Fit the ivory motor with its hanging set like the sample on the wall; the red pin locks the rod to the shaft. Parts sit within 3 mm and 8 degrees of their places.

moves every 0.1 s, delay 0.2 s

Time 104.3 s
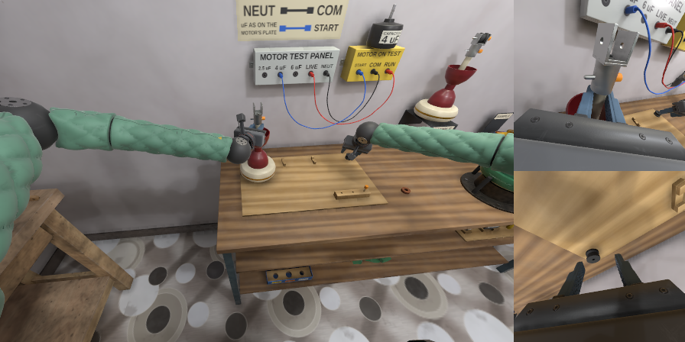C542 R616652448514583554406495533056e668565313 L501602431533509594594500467020e370554340 E494541

R505502504
R501500501
hold
hold
hold
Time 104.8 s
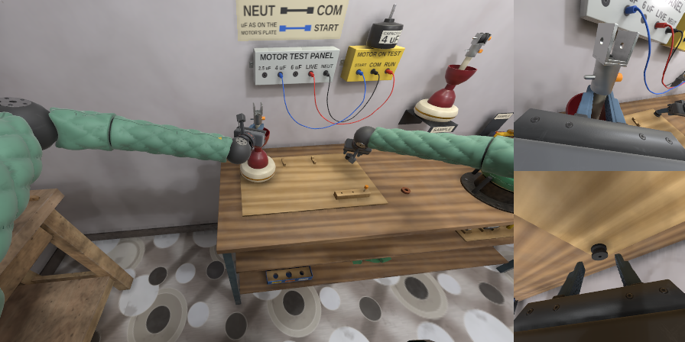C542 R620655451519581556405500533056e667566315 L501602431533509594594500467020e370554340 E494541

R499500500
R500502502
R501507505500501500500
R502511508e487506516
R503512509e486507517
R503510508e488507514
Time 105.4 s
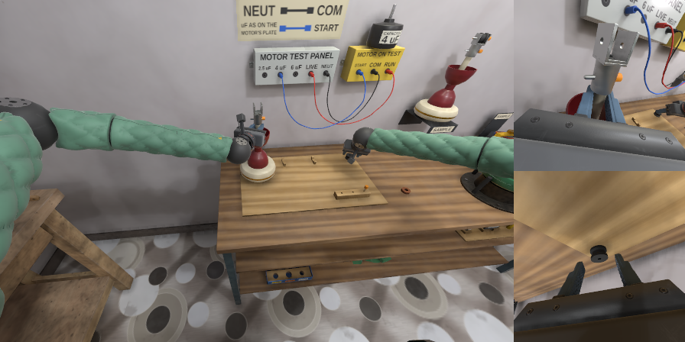C542 R620658453520581555406500533056e666567316 L501602431533509594594500467020e370554341 E494541

R502510506
R501507505
R501504503
R501502501
R500500500
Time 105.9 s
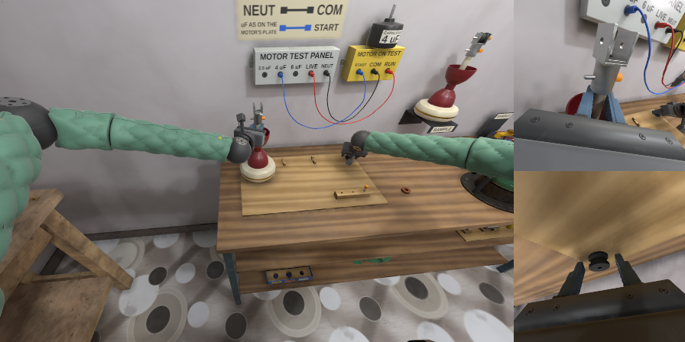C542 R622664457520581555406500533056e662569320 L501602431533509594594500467020e370553340 E494541

hold
R499498499500500500460
R499498499500500500460
R499498499500500500460
R499498499500500499465
hold
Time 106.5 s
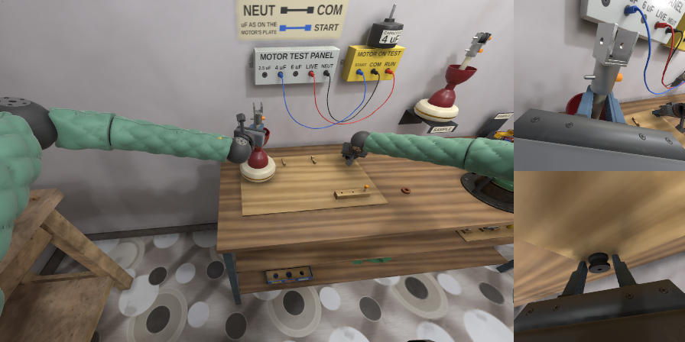C542 R622664457520581555406500534035e662570321 L501602431533509594594500467020e370554340 E494541

R499498499500500500500
hold
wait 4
R500497498
R500495498
R499489499
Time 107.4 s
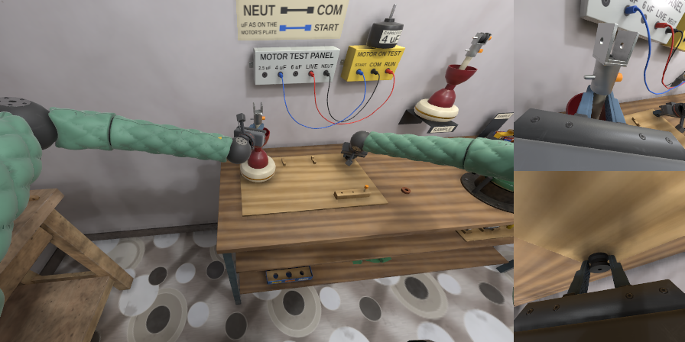C542 R622664457520581555406500534035e662569321 L501602431533509594594500467020e370553340 E494541

R498481499
R496474497500499499500
R493471495500497497500e499491502
R487473493500494495500e497491505
R481478491500492493500e497493504
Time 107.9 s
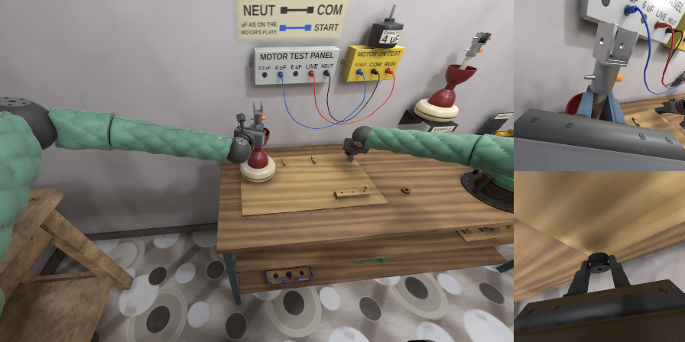C542 R621656457520581556405501532035e663567319 L501602431533509594594500467020e370553340 E494541

R477481489500490492500e495495507
R476481488500489491500
R476480488500490491500
R476480487500490491500
R476480488500489491500
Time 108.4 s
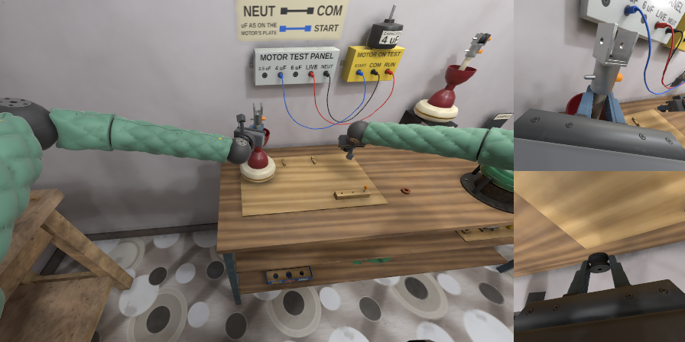C542 R610645451522577559402516515035e665562318 L501602431533509594594500467020e370554340 E494541

R476480488500489491500
R476482488500490491500e494493508
R476481488500490491500e494492508
R476480488500490491500e494492509
R476481488500490492500e494495508
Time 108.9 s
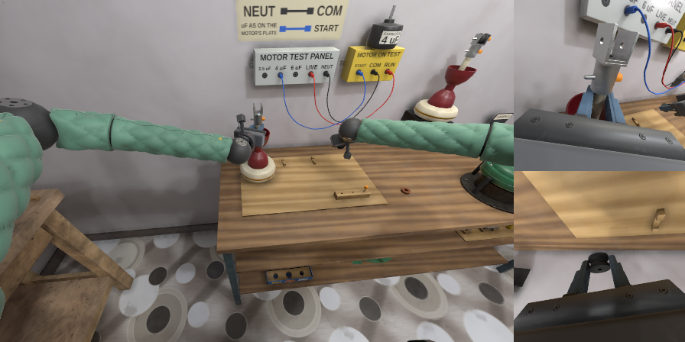C542 R598637446522574564405531497035e665559318 L501603431533509594594500467020e370554341 E494541

R475480488500490492500e493494509
R476481489499490491500e491492511 Le505502502
R475481490498490490500e489491513
R475481489498490491500e490492512
R475480490497490491500e490490512
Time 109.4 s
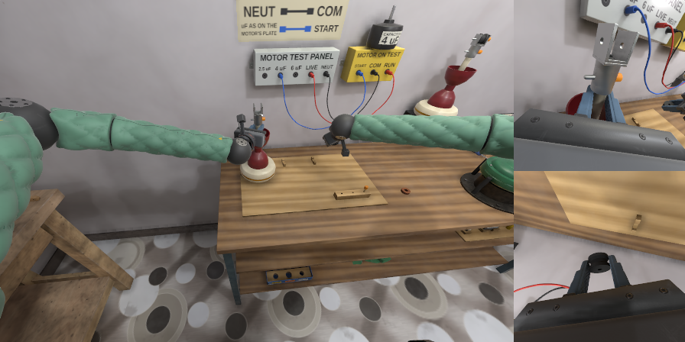C542 R586627440522571567413546480035e664553320 L501602431533509594594500467020e370553341 E494541

R476482491497491491500e488489514
R476483490496491491500e485490516
R475481491495491491500
R476481492494492490500
R475481492494492490500
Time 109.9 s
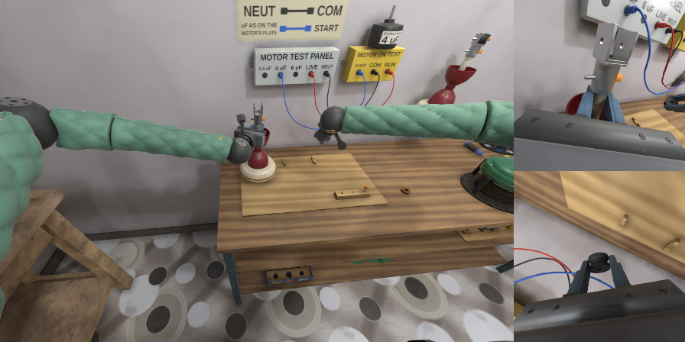C542 R572617435522572566429558461035e659546325 L501602431533508594594500467020e370554341 E494541

R475481493493492491500
R474482493492491491500e477485520
R475481493492492490500e476483520
R475482493491492490500e475484520
R475482494490493490500e473485521
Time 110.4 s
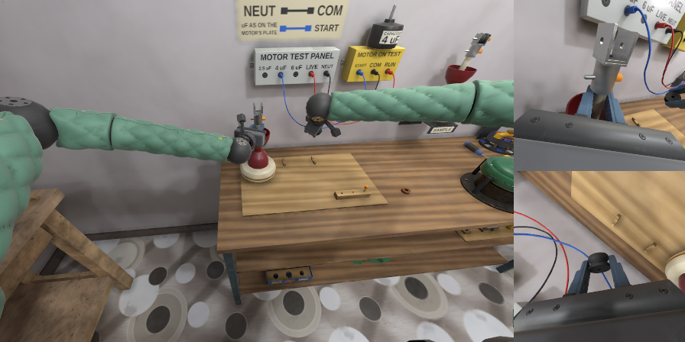C542 R559608432525576560447563443035e650537333 L501602431533508594594500467020e370553341 E494541

R476482495490493491500e470483521
R476482495490493491500e470484520
R476482495489494490500
R475482496488494490500
R475482497488494489500
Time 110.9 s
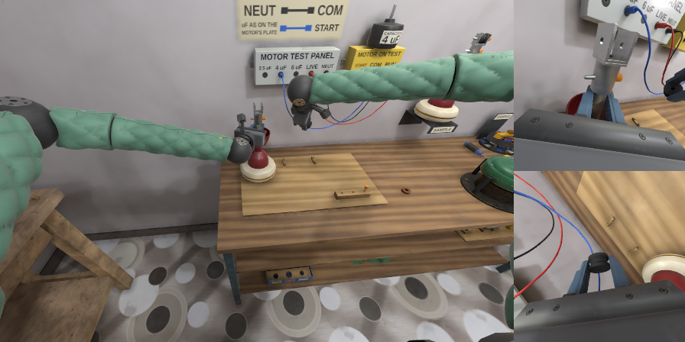C542 R547599429532581548467558425035e637527342 L501602431533508594594500467020e371553341 E494541

R475481497487494489500
R475481496487495489500
R476481497487496489500e456487520
R476481498486496488500e454487519
R476481498486495488500e453490518
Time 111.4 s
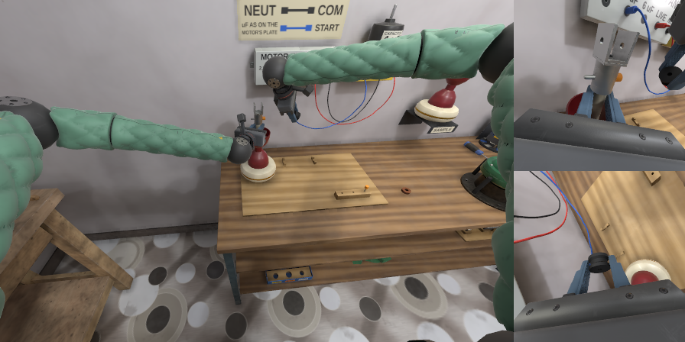C542 R534590428545583532486542410035e618518350 L501602431533508594594500467020e371553341 E494541

R475481498486495488500e451490517
R476481498486496488500e446481513
R476479498486496488500e442476510
R476479498486495488500e440475506
R476479498486495488500e441483506
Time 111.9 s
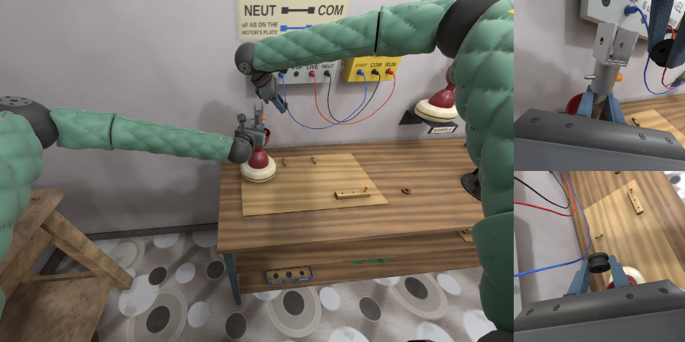C542 R522581428561578515501518402035e594506356 L501602431533508594594500467020e371553340 E494541

R476479499486495488500e441489506
R477480499486496488500e440490503
R477480499486496488500e442495503
R477480499487496489500e444500503
R481489499490496491500e452503502
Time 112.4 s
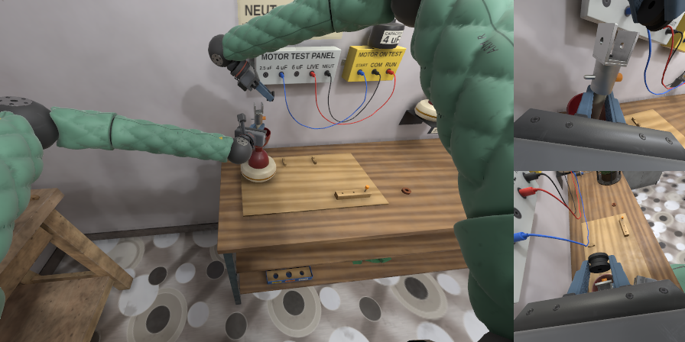C542 R509570428576565501510490401035e566495356 L502602431533508594594500467020e372553340 E494542

R486497498493497494500e459504501
R491504498e471508503
R495507498
R498506498500500500500
R500502498
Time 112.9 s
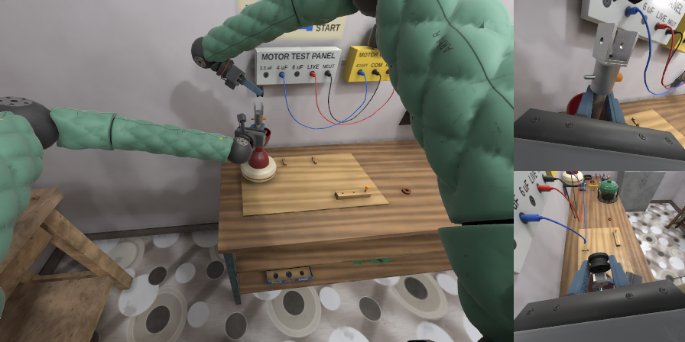C542 R502570428582557497512478403035e552494355 L502602431533508594594499467020e372553341 E494541

R501500498
hold
hold
hold
hold
hold
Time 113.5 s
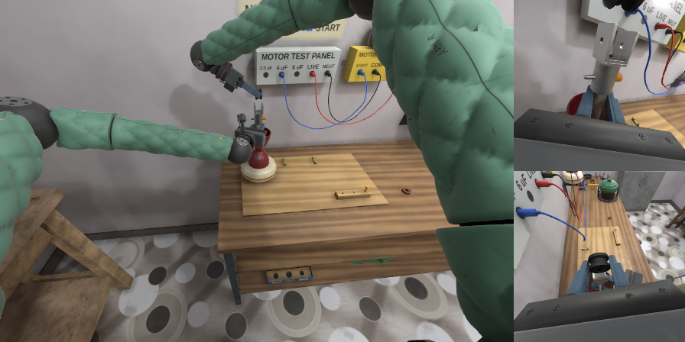C542 R501571427582557497512478403035e551494355 L502602430533508594594500467020e372553340 E494541

R503499499
R504499499
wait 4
R501500499
R501502499
R500503499500499501500
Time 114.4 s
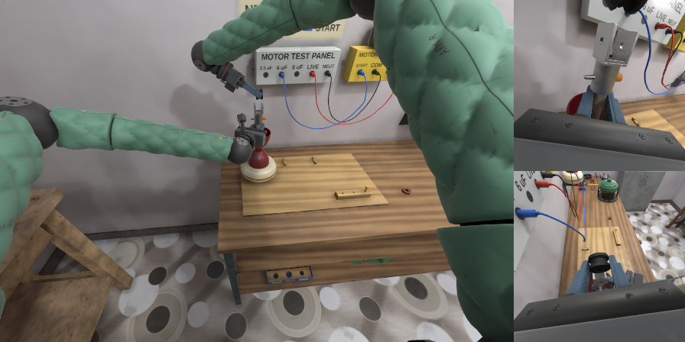C542 R502571427582557497512478403035e552494355 L502602430533508594594500467020e372553340 E494541

R500504499
R500505499500499500500
R500507499500499500500
R501509499
R502510499
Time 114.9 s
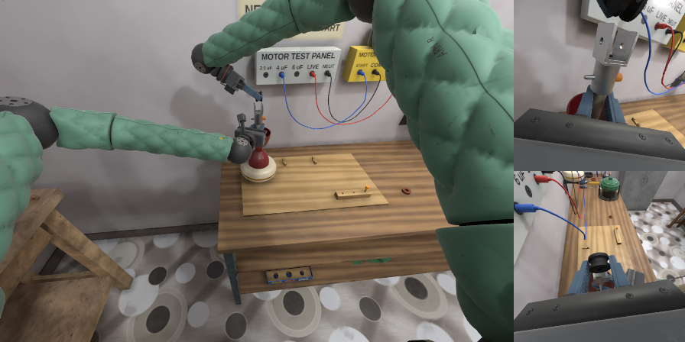C542 R501573428582557498514478403035e552496356 L502602430533508594594500467020e372553340 E494541

R502509499
R501505497e491510504
R501501495501500500500
R501500496506500501500
R502501498512500502500
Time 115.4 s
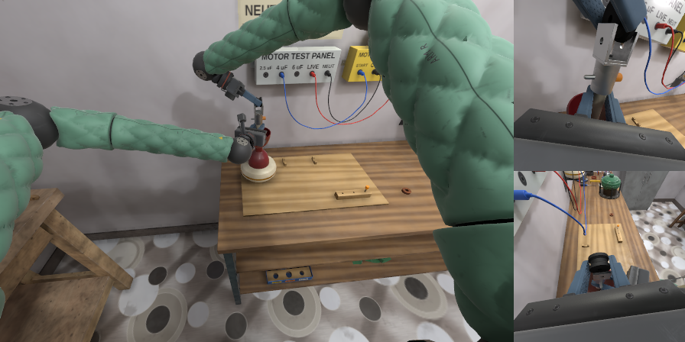C542 R501579427582557499514478404035e551498357 L502602430533509594594500467020e372553340 E494541

R502502498514500503500
R501503498513500503500
R501502499508500501500
R501500499504500500500
hold
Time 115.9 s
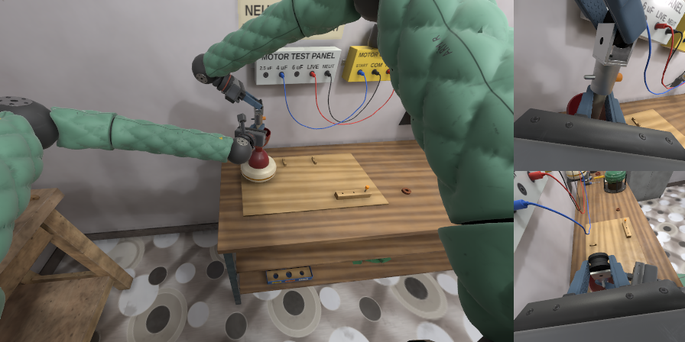C542 R501580427580559511515498401035e554495356 L502602430533508594594500467020e372553341 E494541

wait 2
R502499499
hold
R501502499
R501504500
R501505500e492511505
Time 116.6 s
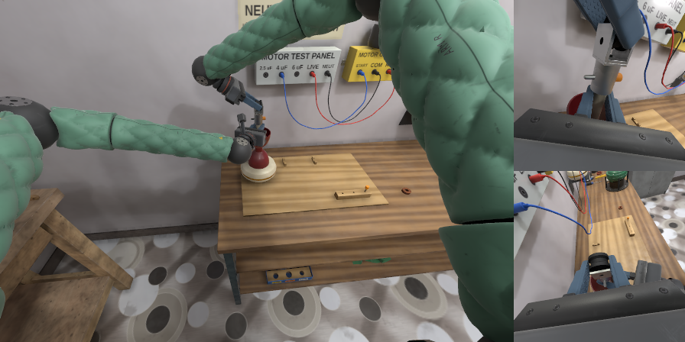C542 R501581427580559512515500401035e554495356 L502602430533508594594500467020e372553340 E494541

R502505499500500500517e492511505
R501503498e493511505
R501501498e494511505
Re494510504
hold
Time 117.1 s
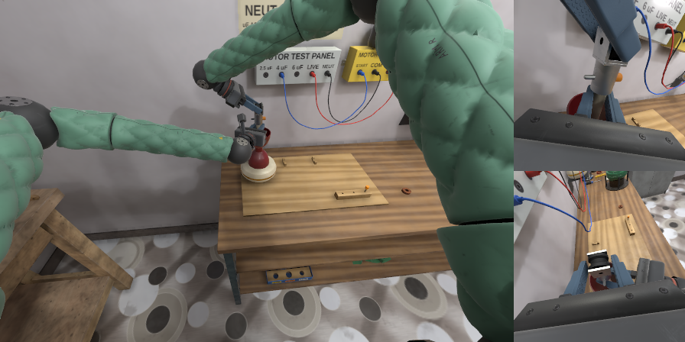C542 R501584427580559512515500401052e553496356 L502602430533508594594500467020e372553340 E494541

hold
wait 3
R501497499
R499494499
R496489498
R494485497
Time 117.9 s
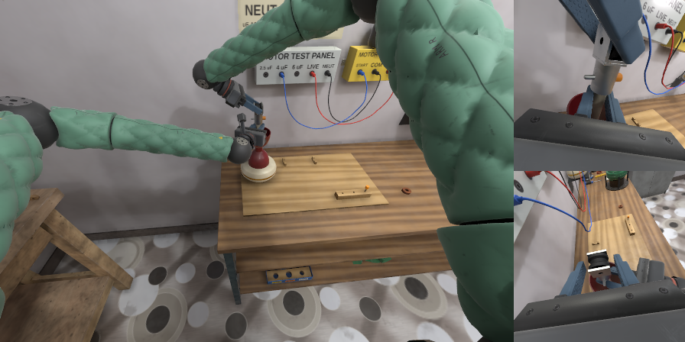C542 R501583427580559512515500401052e553495356 L502602430533508594594500467020e372553340 E494541

R493481497
R493478497501501501500e490499499
R499479495501502503500e496497499
R507483492502503504484
R519491489503505506500
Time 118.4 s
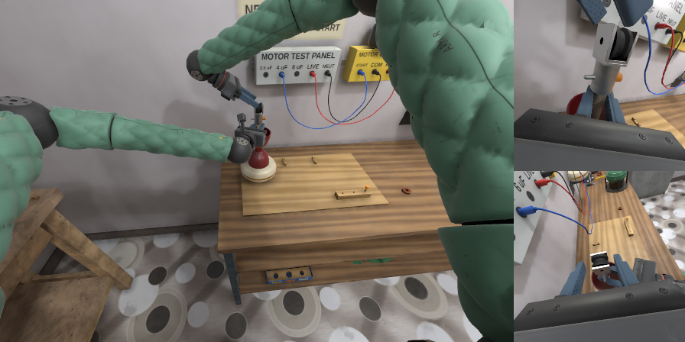C542 R497574426580559511514501401052e552491353 L502602430533508594594500467020e372553340 E494541

R529495487504507508500
R537500486505508510500e541500499
R542503484506509511500e546500496
R544504483506510511500e551502494
R544504483506510511500e553505493
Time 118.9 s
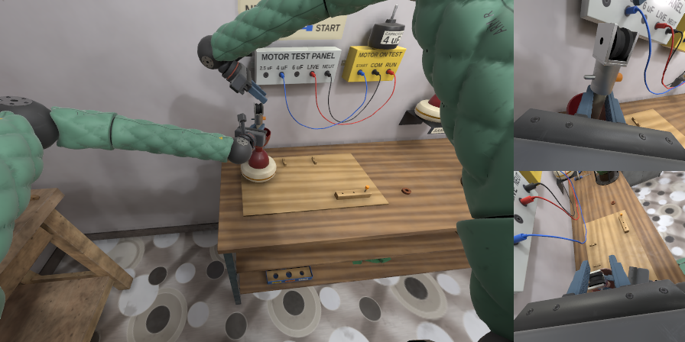C542 R510572420572569508502509400036e574486350 L502602430533509594594500467020e372553340 E494541

R543504484505510511500e553506491
R543504484505510512500e553508489
R543506484506510512500e554510487
R543508484506510511500e553513486
R541510485506510511500e550516485
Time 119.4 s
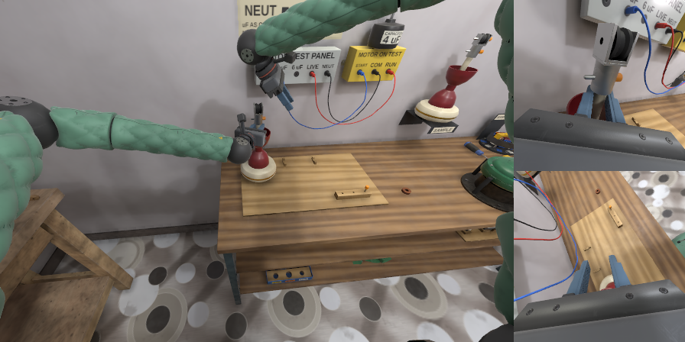C542 R531574413558581504483517403036e598485344 L501602431533509594594500467020e371553340 E494541

R539512486506509511500e549518483
R538514486506509511500e548521482
R538517486505510512500e548523480
R538520486505510512500
R537522487506510511500
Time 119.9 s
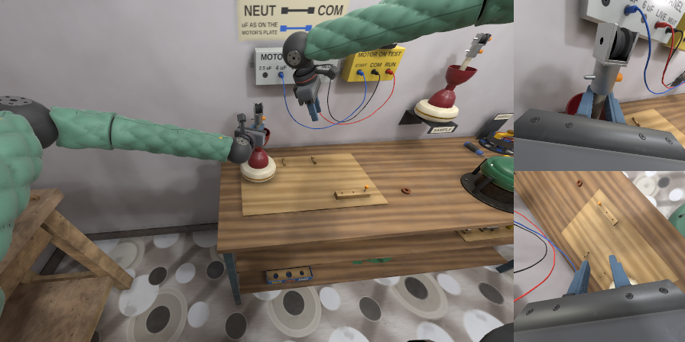C542 R555582405539592506460522411036e634494329 L501602431533509594594500467020e371553341 E494541

R536525487506510511500
R536527487506509511500
R534528488506509511500e544547474
R534531488506509511500e546566473
R534535488506510511500e543571470
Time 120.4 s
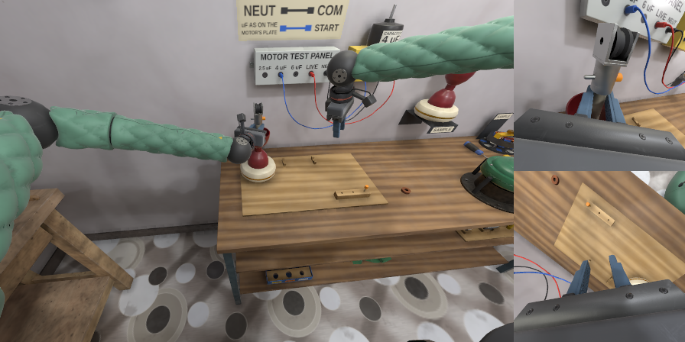C542 R574596399520597511441521422036e661513312 L501602431533509594594500467020e370553341 E494541

R535537488506510511500e535557466
R534538489506510511500e528540464
R533538489506510511500e524533463
R531538490506509511500e521529463
R533540489507509511500e518527462
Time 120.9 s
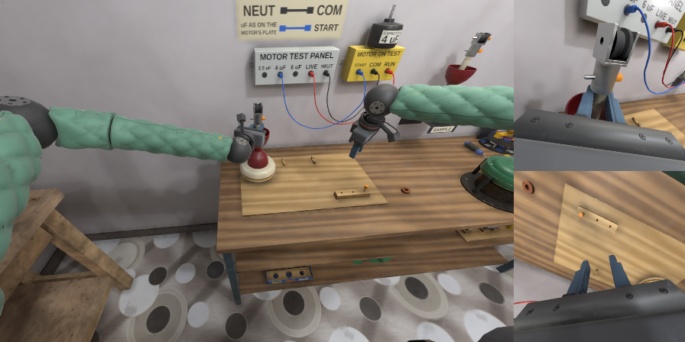C542 R591614394504598518425515435036e677537295 L501602431533509594594501467020e370553341 E494541

R532538490506509511500
R531535490506509511500
R526530492505508509500
R521523493504506507500
R513514495503504504500
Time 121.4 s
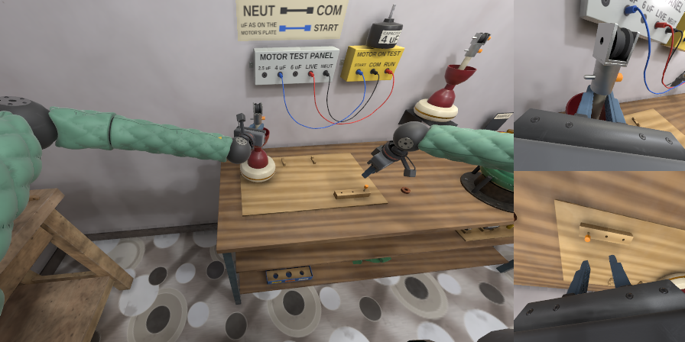C542 R609635389488595530413505450036e688552273 L500602431533509594594500467020e370553341 E494541

R508508496502503503500
R503503498
R501500499
hold
hold
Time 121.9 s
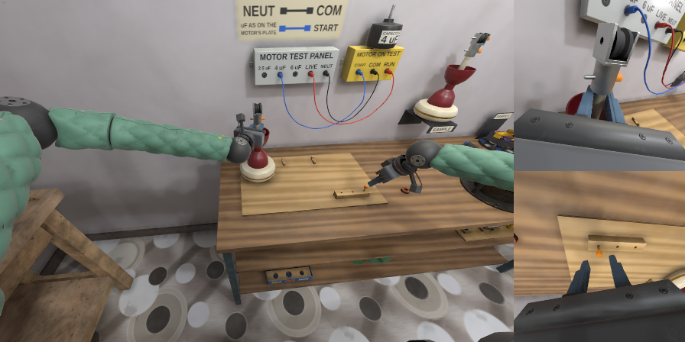C542 R616643387483592535410499457036e690557265 L500602432533509594594500467020e369553341 E494541

hold
hold
R497498499
R496497499
hold
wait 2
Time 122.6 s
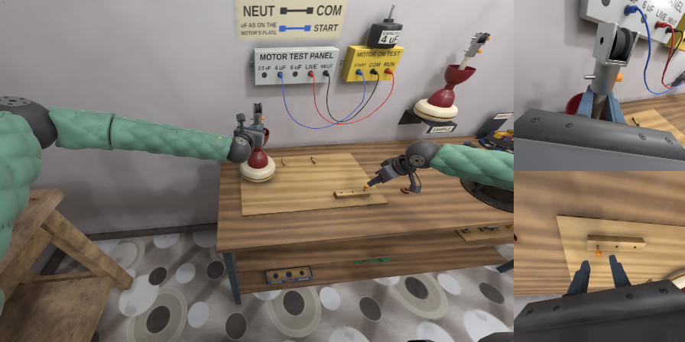C542 R615643387483592535410499457036e690556265 L500602431533509594594500467020e370553341 E494541

R499501500
R498504502
R497508504
R496511505
R496513505
R497513505500500499500
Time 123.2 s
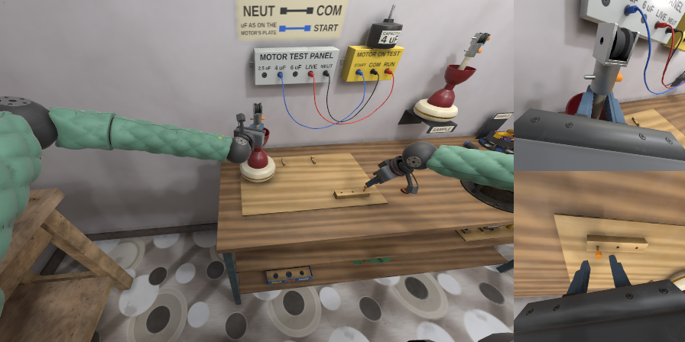C542 R614647389483592535410499457036e689556269 L500602432533509594594500467020e370553341 E494541

R497511504
R497508503
R498505501
R498503501e497503509 Le504503504
R499501500
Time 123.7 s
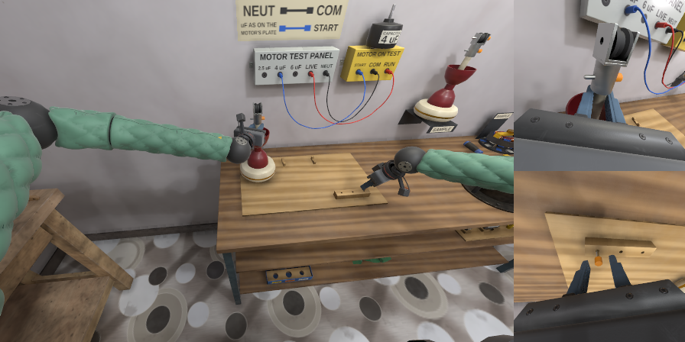C542 R613653392483592535410500457036e687555274 L500602431533509594594500467020e370553341 E494541

hold
hold
R499497499500500500464
hold
R499498499
